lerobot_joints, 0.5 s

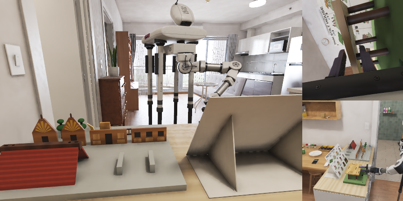R joints -65 91 136 132 50 -68 -37, 723 -16 99, 97 -25 1, 1 0 -100, 30. Torso joints 679. Base. Camera 1286 -661 344, -92 33 -23, 34 94 -1
{"j1.pos": -64.6, "j2.pos": 91.5, "j3.pos": 136.4, "j4.pos": 132.4, "j5.pos": 50.0, "j6.pos": -68.2, "j7.pos": -36.6, "grip.pos": 27, "t1.pos": 679.3, "forward.pos": 0.0, "left.pos": 0.0, "turn_left.pos": 0.0}

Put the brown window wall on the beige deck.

{"j1.pos": -67.3, "j2.pos": 90.5, "j3.pos": 138.1, "j4.pos": 134.2, "j5.pos": 52.9, "j6.pos": -68.3, "j7.pos": -35.7, "grip.pos": 27, "t1.pos": 682.6, "forward.pos": 0.1, "left.pos": -0.2, "turn_left.pos": 0.0}
